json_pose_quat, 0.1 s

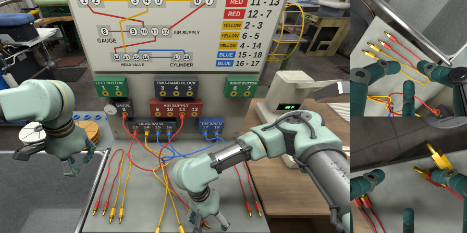R 325 -119 916, -9 -35 -93, 72 62 -30, 74, tips 0 -45 147, 38 22 146, -39 22 147. L 404 289 1099, 5 13 -99, 34 93 14, 27, tips 0 22 147, 18 -11 146, -18 -10 146. Base. Head 0 40. Camera 111 2 1531, 76 0 -65, 0 -100 0
{"right": {"position": [0.325, -0.119, 0.916], "rotation": [0.027, 0.394, 0.901, -0.180], "gripper": 0.074, "thumb": [0.000, -0.045, 0.147], "index": [0.038, 0.022, 0.146], "middle": [-0.039, 0.022, 0.147]}, "left": {"position": [0.404, 0.289, 1.099], "rotation": [0.012, 0.174, 0.982, 0.068], "gripper": 0.027, "thumb": [0.000, 0.022, 0.147], "index": [0.018, -0.011, 0.146], "middle": [-0.018, -0.010, 0.146]}, "base": [0.000, 0.000, 0.000], "head": [0.002, 0.703]}

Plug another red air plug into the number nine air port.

{"right": {"position": [0.334, -0.131, 0.912], "rotation": [0.028, 0.395, 0.901, -0.180], "gripper": 0.075, "thumb": [0.000, -0.046, 0.147], "index": [0.039, 0.022, 0.147], "middle": [-0.039, 0.023, 0.147]}, "left": {"thumb": [0.000, 0.023, 0.147], "index": [0.019, -0.011, 0.146], "middle": [-0.019, -0.010, 0.146]}}
